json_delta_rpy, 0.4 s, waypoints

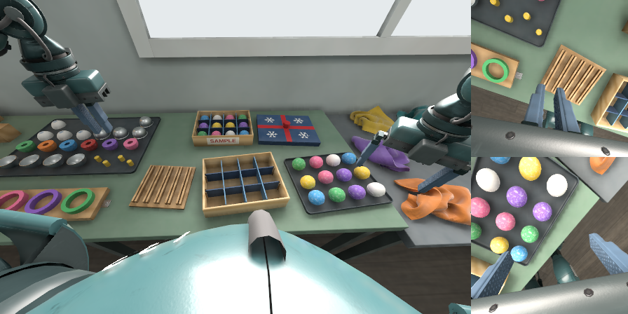R 372 -316 165, -1 -3 -100, -51 -86 3, 110. L 370 379 224, 0 0 -100, 33 -94 0, 15. Base. Head 8 48. Camera 107 11 460, 66 9 -74, 14 -99 0

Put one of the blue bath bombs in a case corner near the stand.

{"right": {"position": {"x": -4.1, "y": 20.8, "z": -13.5}, "rotation": {"roll": 1.1, "pitch": -0.3, "yaw": -2.5}}, "left": {"position": {"x": 0.2, "y": -0.2, "z": 0.2}}, "base": {"forward": -0.1, "left": 0.1, "turn_left": 0.0}}
